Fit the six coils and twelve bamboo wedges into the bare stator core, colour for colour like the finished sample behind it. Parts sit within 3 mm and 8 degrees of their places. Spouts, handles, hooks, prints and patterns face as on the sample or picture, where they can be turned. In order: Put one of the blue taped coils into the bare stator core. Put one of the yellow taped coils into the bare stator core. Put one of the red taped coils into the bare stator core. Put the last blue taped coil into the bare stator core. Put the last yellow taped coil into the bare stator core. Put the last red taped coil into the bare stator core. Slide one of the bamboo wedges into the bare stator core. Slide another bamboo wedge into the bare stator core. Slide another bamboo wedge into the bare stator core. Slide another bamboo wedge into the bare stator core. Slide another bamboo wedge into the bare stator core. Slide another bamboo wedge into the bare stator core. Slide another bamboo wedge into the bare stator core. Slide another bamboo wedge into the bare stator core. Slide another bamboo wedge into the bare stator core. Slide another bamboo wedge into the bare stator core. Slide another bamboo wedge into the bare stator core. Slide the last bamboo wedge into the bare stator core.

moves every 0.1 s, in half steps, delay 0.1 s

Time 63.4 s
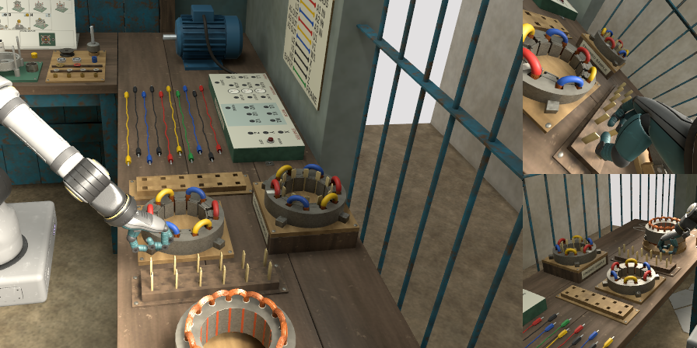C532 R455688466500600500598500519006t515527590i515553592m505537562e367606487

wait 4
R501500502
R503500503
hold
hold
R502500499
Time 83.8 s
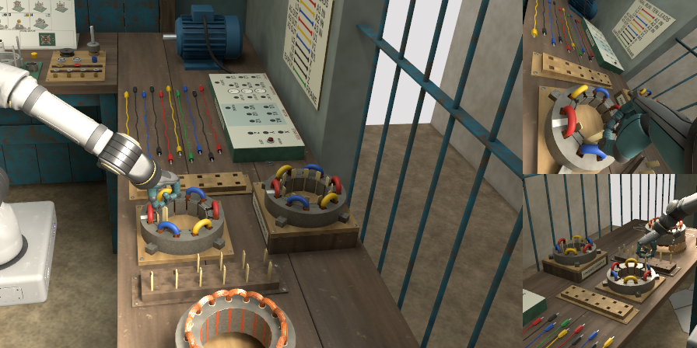C532 R458681498502600504570496571000t514533591i516546592m505537562e370606488

R502502499495526504500t501505497i501495497
R502504499497522503500t501502498i501497498m500500497
R503508500497516503500t501502498
R501516502i500497499
R502524499m500500498
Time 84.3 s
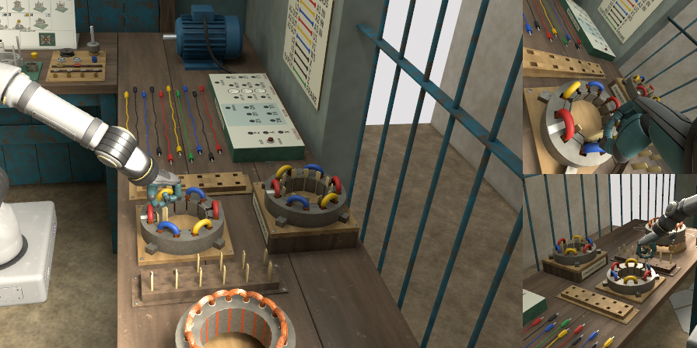C532 R458682498500600500582500557000t515535590i517543591m505537560e367605488

R499534498t501506497i501494497
R500536497t503514492i503487492m500500498
Rt504521486i504481485m500500498
R500520500m500500497
hold
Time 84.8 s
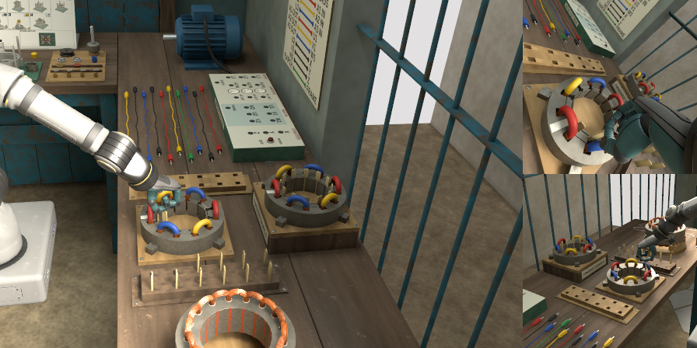C532 R458686498501600500583500556000t514535589i516542590m505537557e368606488

R500514500m500500498
Rm500500498
R502520499
R502534499m500501498
R500546500
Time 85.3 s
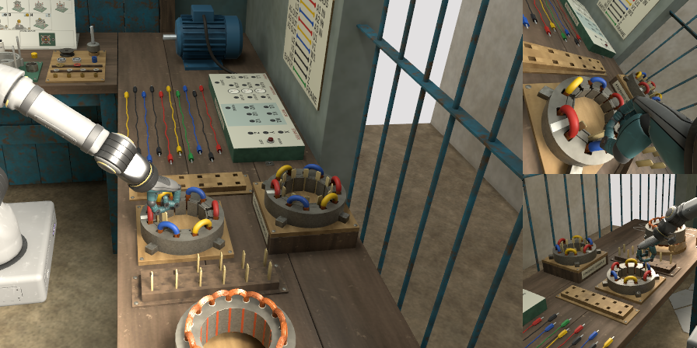C532 R458687498501600500583500556000t514535589i516543590m506537553e369606488

R500552500
R500548500
hold
hold
hold
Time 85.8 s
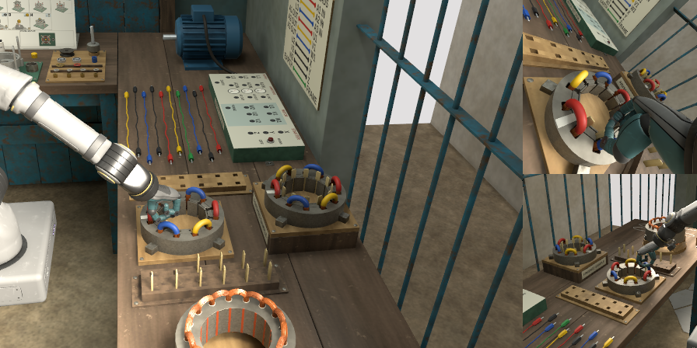C532 R459692498501600500583499556000t514535588i516543590m506538553e371606489

R500506497i504482486
R500490497t503514492i503487491m500499502
R506464489t501501498i500499498m500498506
R517444477500504500500t501492501i499509501m500499506
R536446450500512500500t501491502i499510501
R556464425500522500500t500492502m500500502
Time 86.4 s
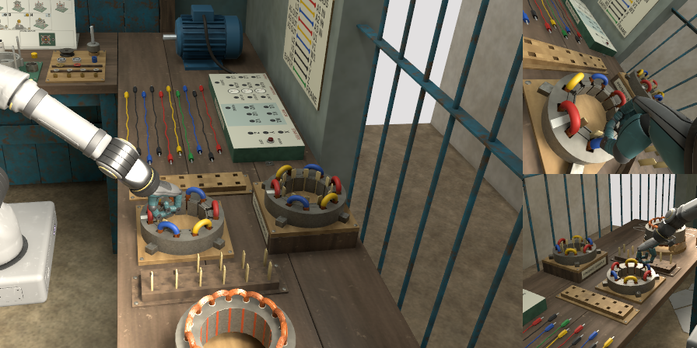C532 R460685496500600500584500555000t515532589i516547591m506536558e370606488

R569484409500530500500m500500504
R570496407500534500500
R563504417500536500500
R553510427500536500500
R541518443499532498500
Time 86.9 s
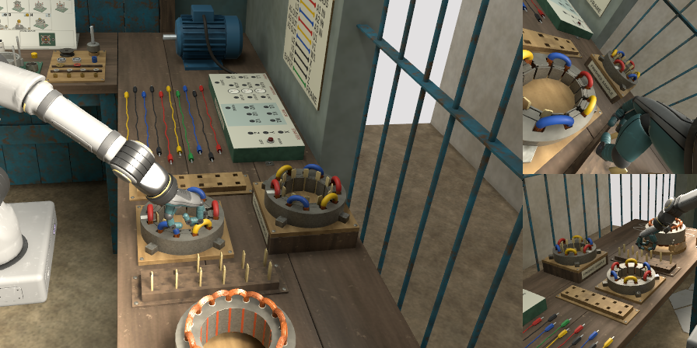C532 R472683480499600500593500537006t514526590i515553592m506536562e380607488

R530524458499528498500
R519526476499518498500
R509522489500510500500
R503514497500504500500
hold
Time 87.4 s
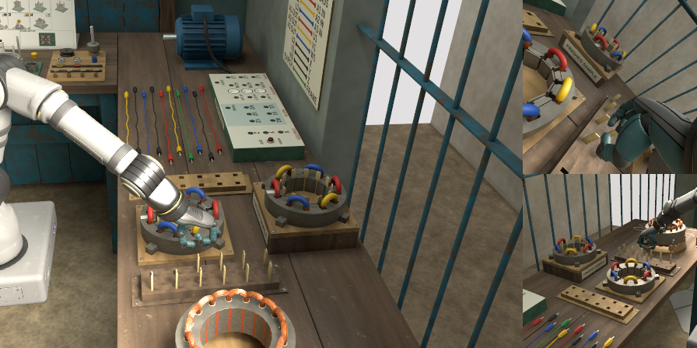C532 R479687471500600500598500519006t514526590i515553592m506536562e386609487

hold
hold
R502516499
R503530497t500503500i500497500
R504540499t500506500i500495500
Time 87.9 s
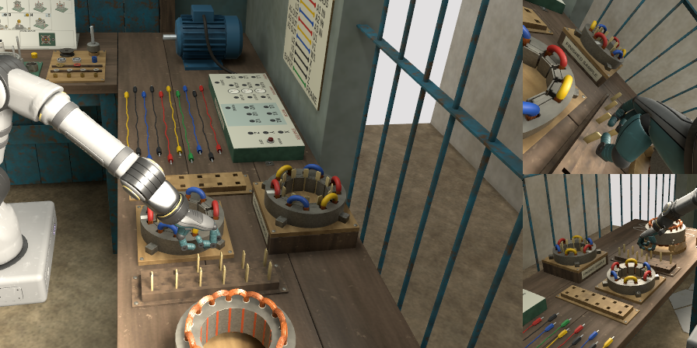C532 R479690471500600500598500519005t514527590i515552592m506536562e387610487

R504538499
R503526500i500495500
R502516499t500502500i500495500
Rt501497500i501495500
Rt500499499i500499499
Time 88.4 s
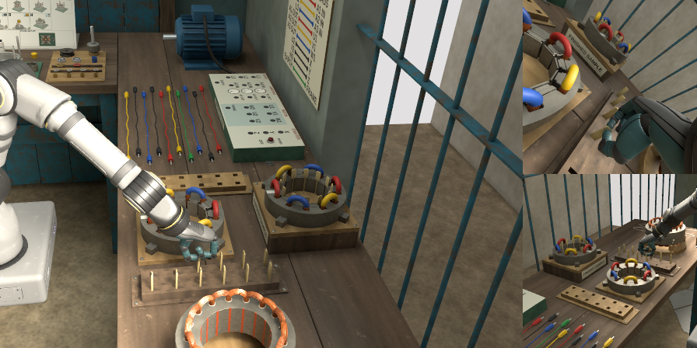C532 R479695471500600500598500519000t514531591i516545592m506536562e390611487

Rt501502498i501498498m500500499
R500498500t501506497i501497497m500500497
R500484500
R500468500500498500500t500506498i500496498m500500497
R500452500502488499500m500500497
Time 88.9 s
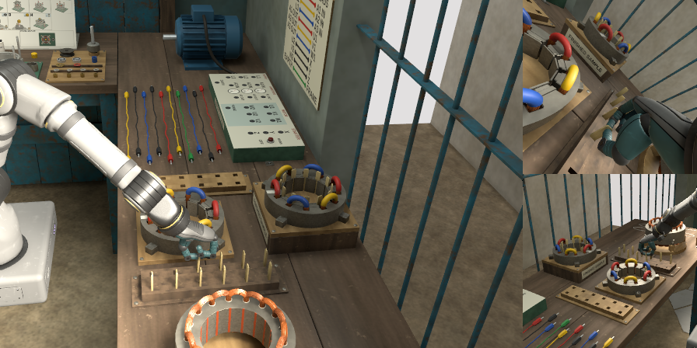C532 R479693471500600500598500519000t515532589i516544591m506536559e389610487

R500444500502476499500
R498440501502466499500i501495498m500500497
R497440508502458499500
R493442514503454497500
R490444519503452497500t501506497i501494497m500500498
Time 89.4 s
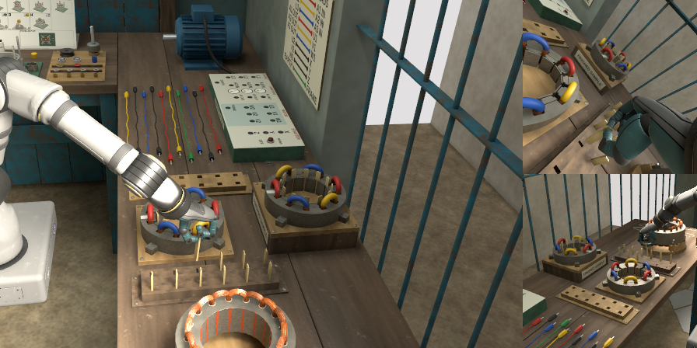C532 R479681472501600501591499542000t514532590i516544592m506537555e387610486

R485450526503452497500
R483458533502452499500
R480468541503452497500m500501499
R478478548503452497500
R475488551503454497500
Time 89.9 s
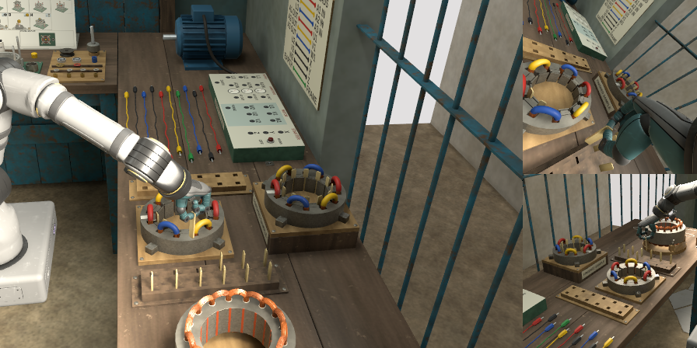C532 R475672480502600503570496572000t514532590i516544592m506537553e387610485

R474496552502454499500
R472500553502452499500
R474502552502452499500
R475508551504452499500
R477516547504454499500
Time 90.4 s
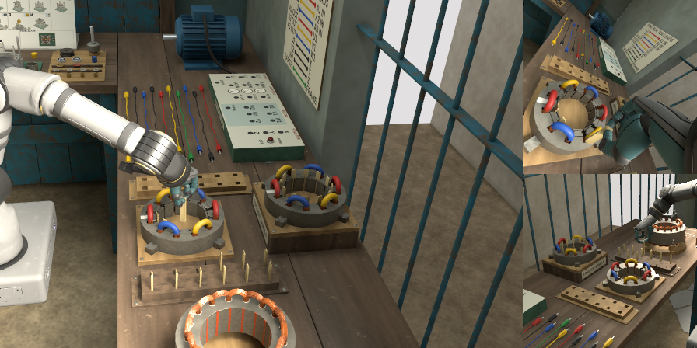C532 R469672490503600505543494590000t514532590i516544592m506537553e387610486

R483528536504454499500
R490536522502458499500
R495536510502472499500
R500526503
R500514500500496500500
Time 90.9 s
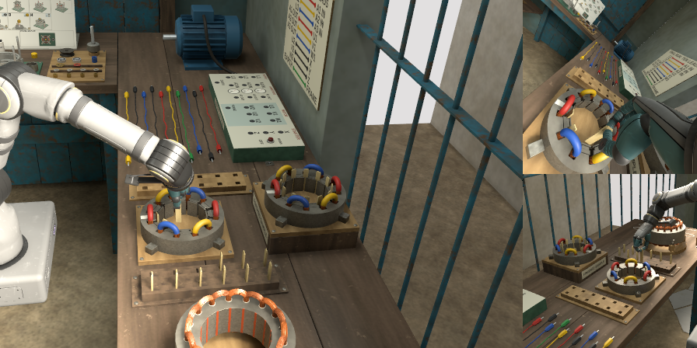C532 R466679496502600508515492599000t514532590i516544592m506537553e392612485

hold
hold
R500500500
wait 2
R500510500503500503500
R503520500507500505500
R503524500508500506500
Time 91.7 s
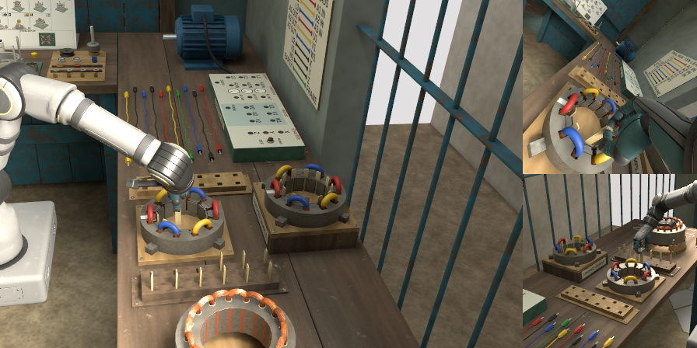C532 R466680496501600508514492599000t514532590i516544592m506537553e394613485

R502520499
R500516500
R500516500
R500514500
R502512499
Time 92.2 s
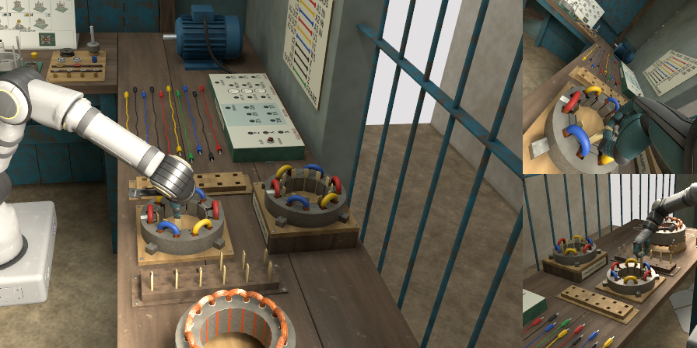C532 R466684497499599511515489598000t514532590i516544592m506537553e396614484

R502510499
hold
R500502500
hold
hold
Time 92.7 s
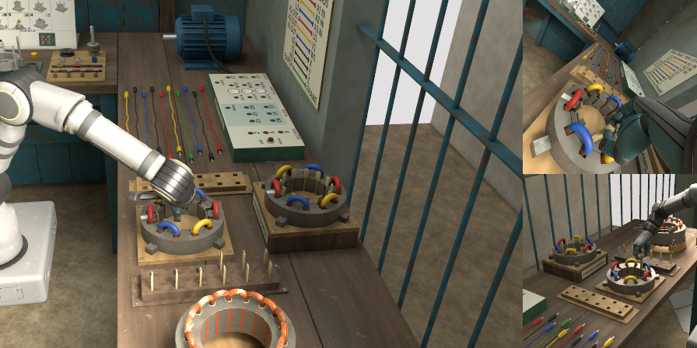C532 R466686496499599511515489598000t514532590i516544592m506537553e396614484

R500498500
R500494500
R500492500
hold
Rt502506498i501494496m500500499
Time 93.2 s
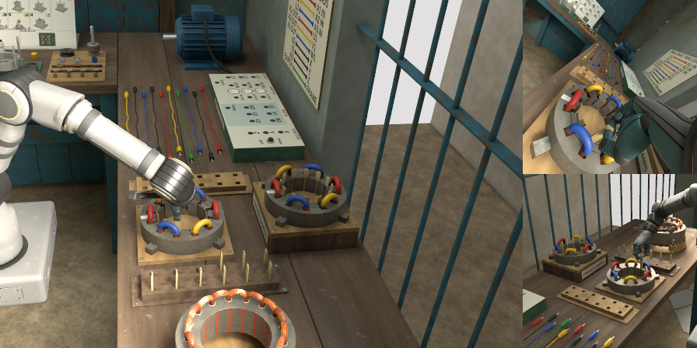C532 R466685497499599511515489598000t514532590i516544592m506537553e396614484

R502496499
hold
hold
hold
R500504500
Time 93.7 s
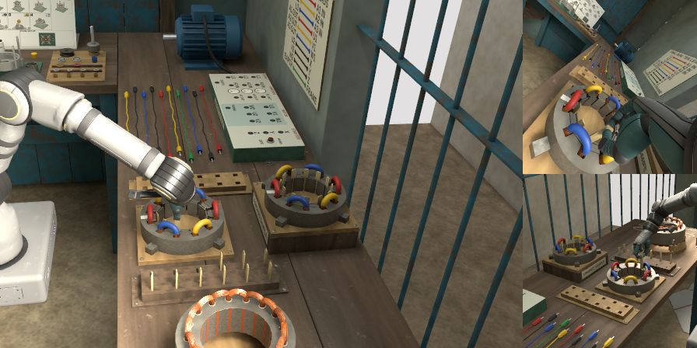C532 R466685496499599511515489598000t515532591i516544592m506537552e396614484

R500508500
R500510500
R500508500
R500506500
hold
hold
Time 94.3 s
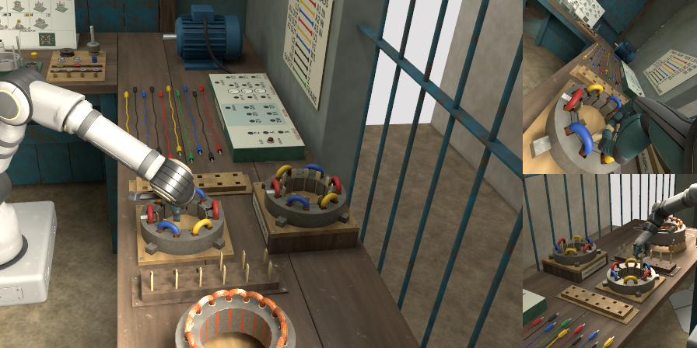C532 R466686496499599511515489598000t515532590i516544592m506537552e396614484

Rt501503499i501497498
R502502499t500500501i500499500
R502496499t500499500i500501500
R502490499t500498500i500502500
R500478500t500497500i500503500
R500470500500498500500t500504498i500496498m499499510
R499474498497488500500t501513493i502488493m500499508
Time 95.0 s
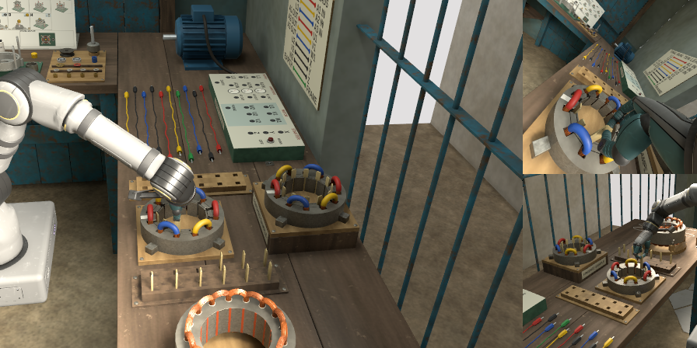C532 R466684496499599511515489598000t515530591i516547592m506537553e395613484

R499484498493476498500t503521487i504482487m500500504
R500494500490466498500t500502501i500499501m500501503
R501498502489464496500t500502502i500500502
R501500502489464496500t500502499i500498500
R500502500490468498500t502512492i502489492m500500499
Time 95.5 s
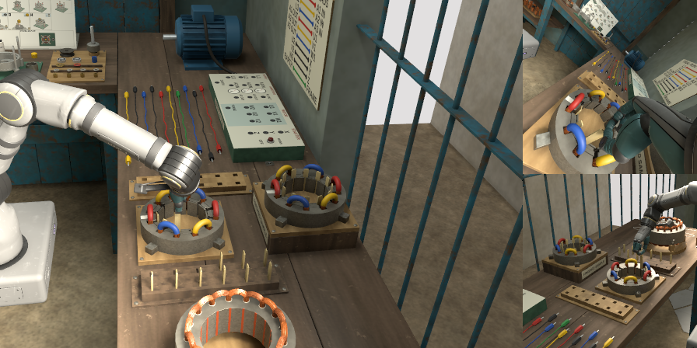C532 R466681496499600505495495600000t515534591i516543592m505537561e398615485

R500502500493472498500t502515489i503485489m500500497
R500506500493478498500t502511494i502490493
R500512500t501505497i501495497m500500497
R500520500t500501499i500499499m500500497
R500526500500498500500t500500499
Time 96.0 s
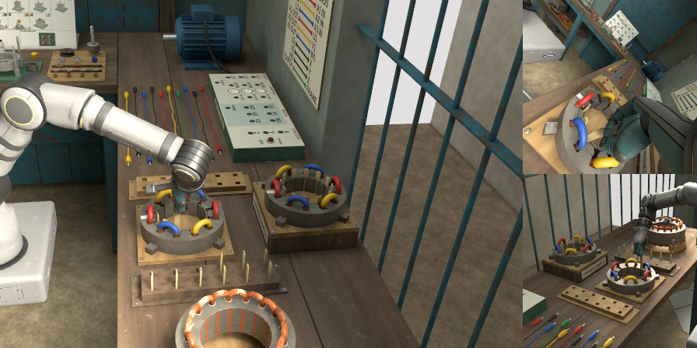C532 R466682496500600500478500598000t515535590i517542591m505537559e401617485

R500534500t501508495i501493495m500500498
R502532499t503516490i503486490
Rt504520487i504482487m500500498
Ri504482488
R503518497t504520488m500501498
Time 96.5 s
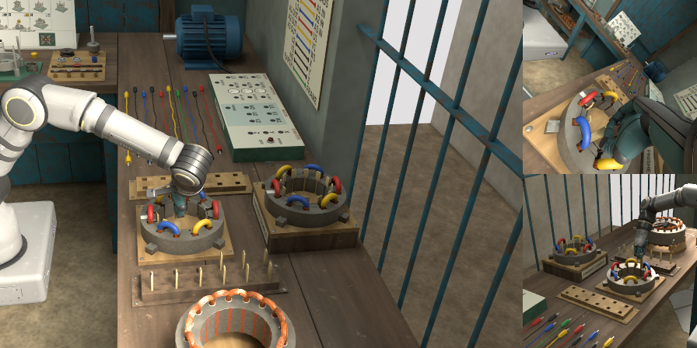C532 R466685497500600500477500597000t514534588i516543589m505537555e401617485

hold
R503518497t504520487
R503528497m500500499
R503538497
R503546497
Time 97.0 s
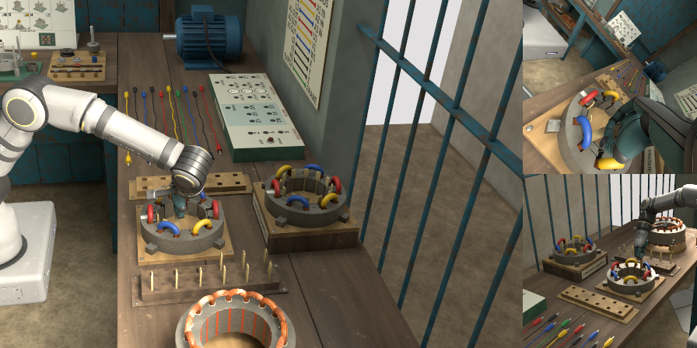C532 R466686496500600500477500597000t514535589i516543589m505538553e402617485

R503548497e512510505
R503550497
R503548500
R503540500
hold
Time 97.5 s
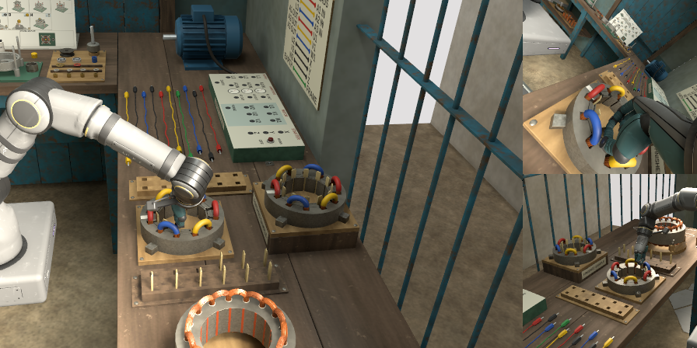C532 R466692496500600500477500597000t514535588i517543589m506538553e403619486

hold
R503514500
R503498500498502501500t503514492i503488492m500500502
R504478499500506500500t501502499i500500499m500500505
R503458497500514500500t500493502i498509502m500498506
R508452491500524500500t500492502i498510502m500499507
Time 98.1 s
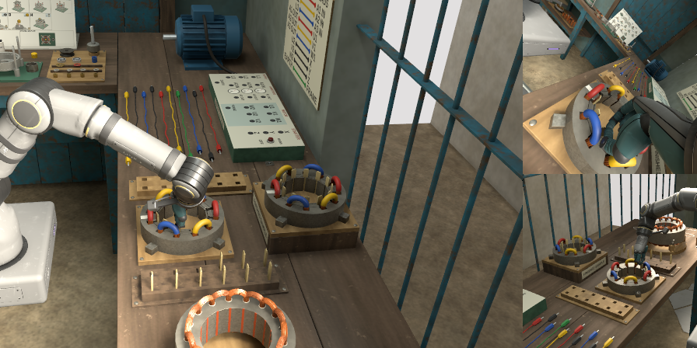C532 R466690496500600500479500598000t514535589i516543590m506537556e402618486

R512460487500536500500i499508502
R521476482500542500500m500501503
R524484476500546500500t500498500
R526490475500546500500m500500501
R527492474500546500500
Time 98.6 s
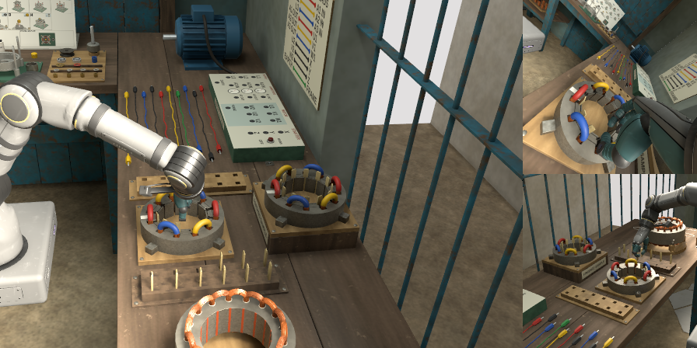C532 R470683493500600500506500600006t514527591i515553592m506537562e398615485

R527496474502546499500
R527498474502546499500
R527500474500546500500
R527500474500546500500
R527500474500546500500
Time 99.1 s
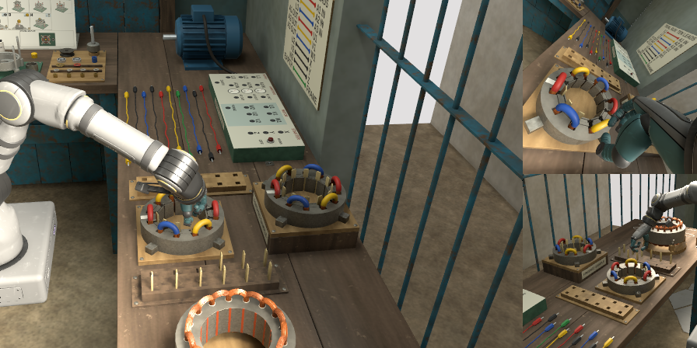C532 R476682487500600500540500592006t514526591i515553592m506537562e396614485

R527500474499546498500
R527500474500546500500
R527500474500546500500
R527500474500546500500
R529502475499546498500
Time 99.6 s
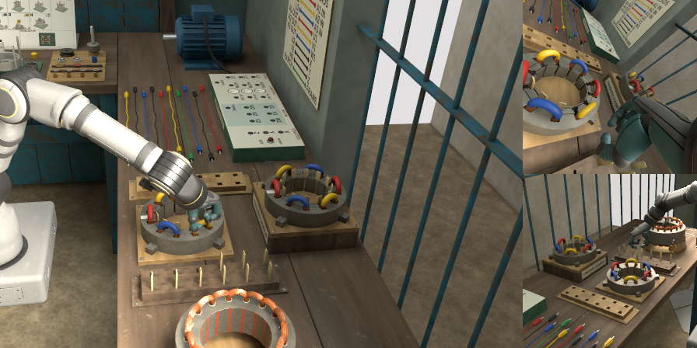C532 R481682482500600500566500575006t514526591i515553592m506537562e395614485

R527504474499546498500
R526504475500546500500
R526506475500546500500
R526510475500546500500
R524516479499544498500
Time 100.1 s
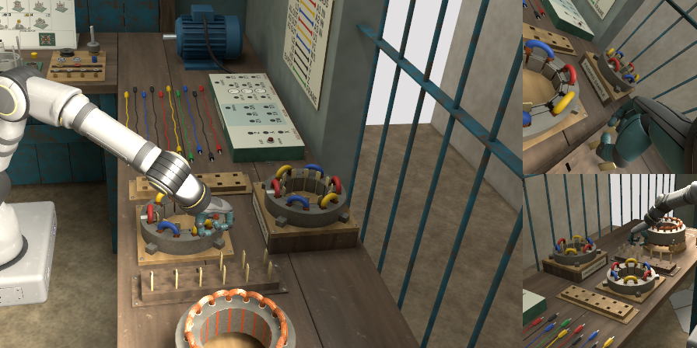C532 R487683476500600500590500544006t514526591i515553592m506537562e395613487

R521520482499542498500
R514522488500534500500
R508520493500524500500
hold
hold
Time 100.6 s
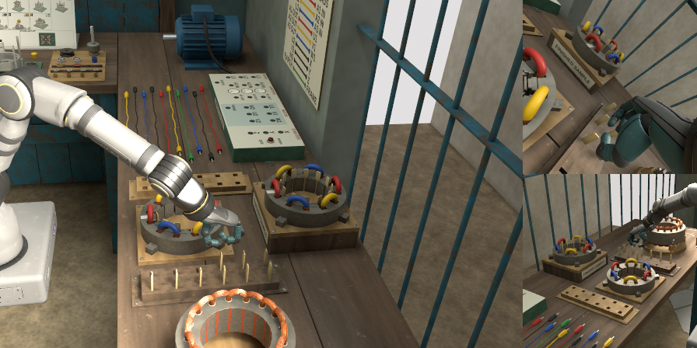C532 R491687473500600500598500520006t514526591i515553592m506537562e396614489

hold
R500500500
hold
R500502500
R500516500
R500530500t500503500i500497500
R502540499t500505500i500495500
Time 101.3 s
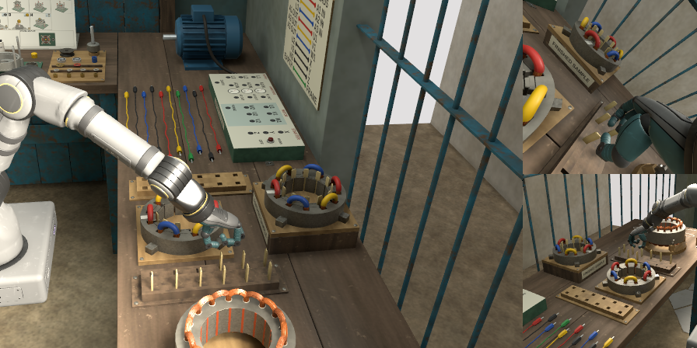C532 R491689473500600500598500519006t514526591i515553592m506537562e397614489

R502538499i500495500
R502528499t500503500i500495500
R500516500t501503500i501495500
Rt500503500i501495500
Rt500499499i500499499
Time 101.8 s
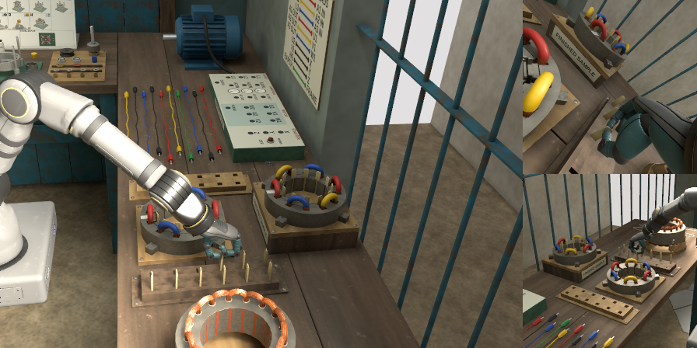C532 R491696473500600500598500519000t515531591i516546592m506537562e399615488

Rt500501498i500498498m500500499
R500498500t501504497i501496496m500500497
R500484500t501505497i501495497
R500468500500502500500m500500497
R500452500500512500500t501505498i501495498m500500497
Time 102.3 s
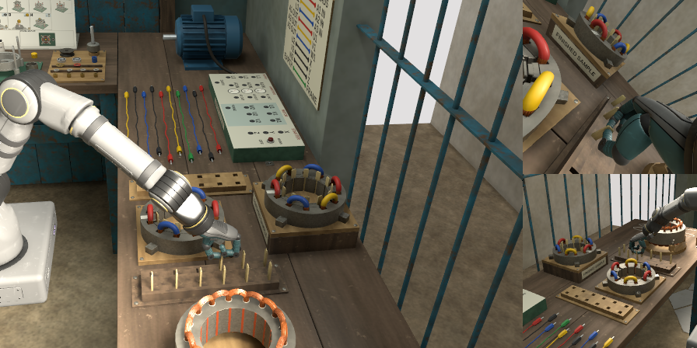C532 R491695473500600500598500519000t515532590i516544591m506537560e398615488

R498444501499524498500
R497442503499536498500m500500497
R495444507499542498500t501506497
R494446511499544498500
R491446513497546497500m500500498e467488542
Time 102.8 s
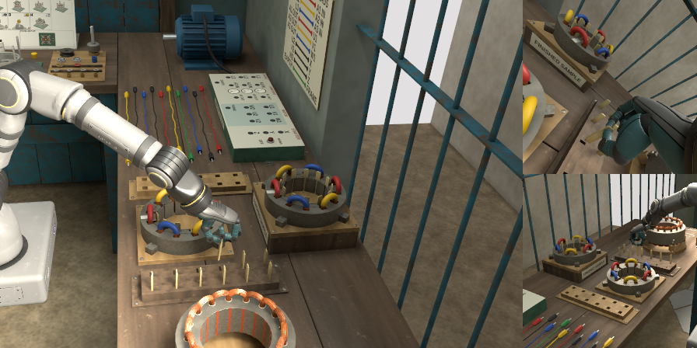C532 R490683474501600499600499498000t515532590i517544591m506537556e391612494

R486450520497548497500
R481458527499548498500
R476466534499548498500t501506498m500501498
R472474538499548498500
R469484543497550497500
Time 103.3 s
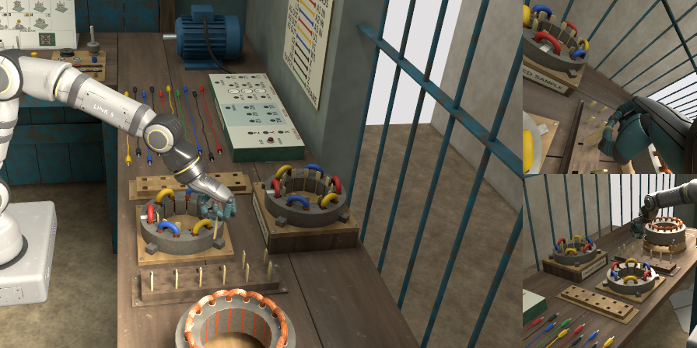C532 R486673479502600497593497463000t515532590i517544592m506537553e384610502

R467492544497550497500
R467496544497548497500
R467498544499548496500
R468500546500548497500
R467502544499548498500
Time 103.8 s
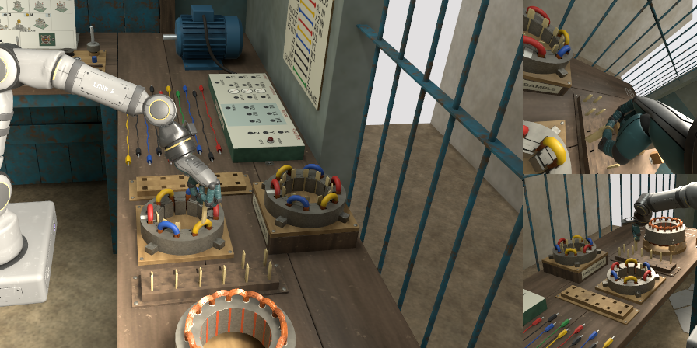C532 R479672488503600495574494433000t515532590i517544592m506538553e379611511

R470512542499548498500
R473522536499548498500
R481536527499546498500
R489540515499542498500
R497538505499528498500
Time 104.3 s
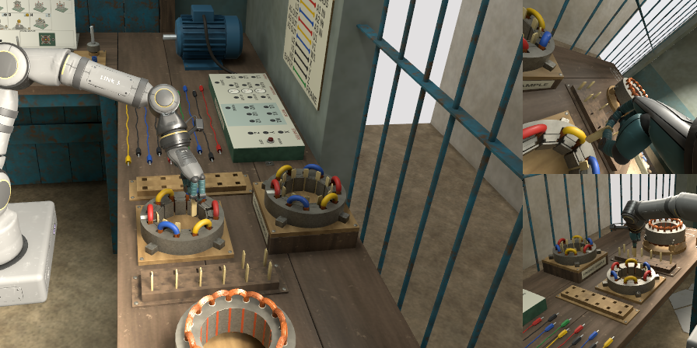C532 R473676496503600493545493411000t515532590i517544592m506538553e381617524

R500528500
hold
hold
hold
R500500497
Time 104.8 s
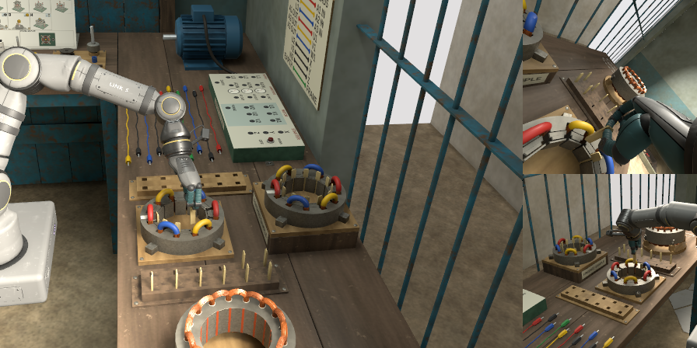C532 R473680497503600492537492407000t515532590i517544592m506538553e382619526

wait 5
R500500497
hold
hold
R500506497501502502500
R499512498501504502500
R500514497
R499514498
R500514497
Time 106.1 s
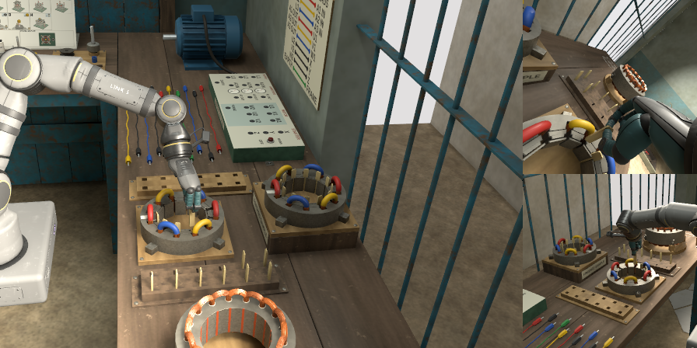C532 R472682496502600493536493407000t515532590i517544592m506538553e383620526

R500514500
R502514499
R502512499
R502508499502502499500
hold
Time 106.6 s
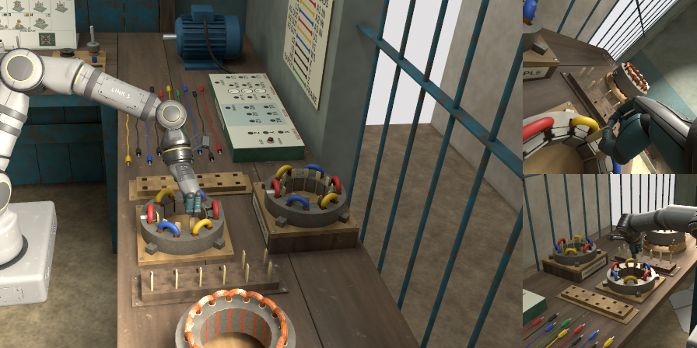C532 R472685496502600493536493407000t515532590i517544592m506538553e384621527

hold
hold
Rt501503499i500497499
R502500499t501500500i500499500
R502496499t500499500i500501500
R499490498t500498500i500502500
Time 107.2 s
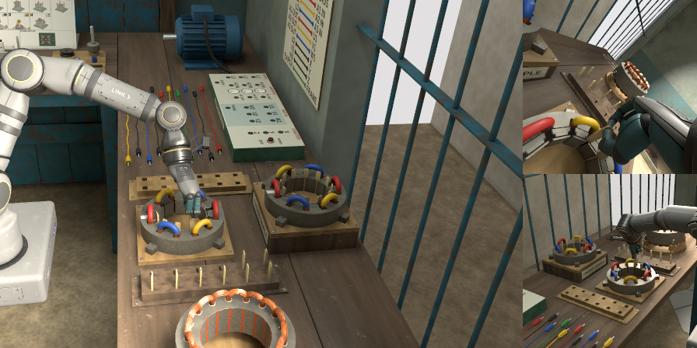C532 R472685496502600493535493406000t515531590i516545592m506538553e384621527

R499480498t500497500i500503500
R500474500t500504499i500496498m500499510
R501478502501508502500t502513493i502487492m500499508
R501486502504518502500t503520487i504481486m500500503
R500494500507526502500t500502501i500500501m499500503
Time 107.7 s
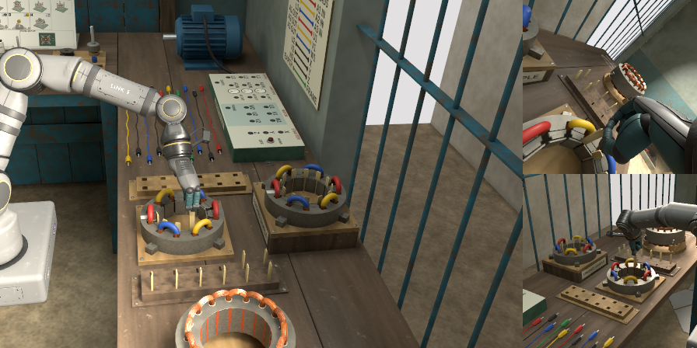C532 R472681497502600494531494405000t515534589i516542590m506537560e384620526

R500498497507528502500t500503501
R500500497507528502500
R502502499506526500500t501507496i501493496m500501500
R502504499506522500500t501510494i502489493m500500497
R502506499504516502500t501505497i501493496
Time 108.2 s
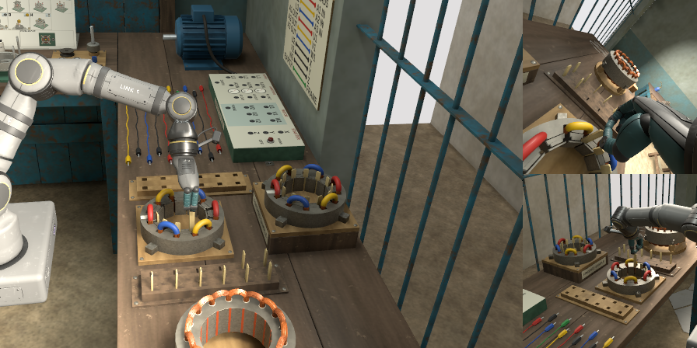C532 R472681497500600499511499401000t515535590i517543592m505537561e389623527

R500512497503510500500t500501499i499497499m500500497
R500518497m500500497
R500526497t501501499i501498499
R500534500t502509495i502492495
R500532500t503517489i504485489
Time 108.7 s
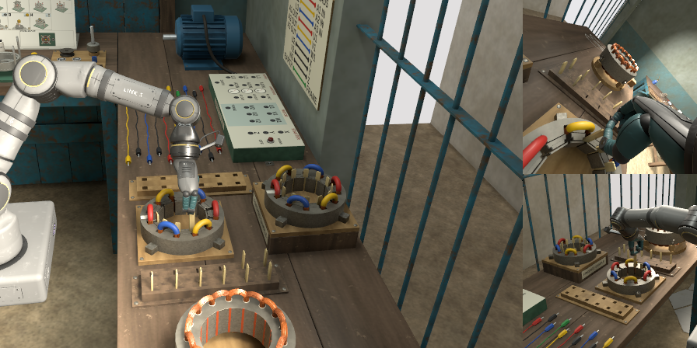C532 R472684496501600500507500400000t515534589i517542590m505537557e390624528

Rt504521486i504481485m500501498
Rt504521487i504482487m500500498
Rm500500498
Ri504482486m500500498
R501518502
R503528500
